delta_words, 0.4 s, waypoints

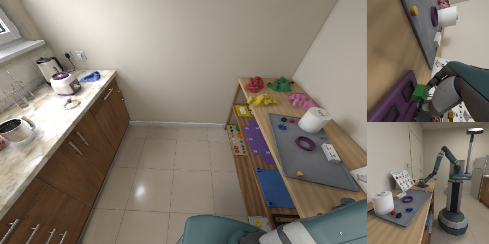R 712 711 128, 54 77 -35, 57 -2 82, 13, tips 15 27 124, 15 66 125, 7 45 63. Base. Camera 780, 0 71 70, 100 0 0

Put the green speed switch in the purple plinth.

R down 12 away 2 tipaway 1 cw 1 tipleft 1 close 13t503524492i504475491m500500500 B500500500
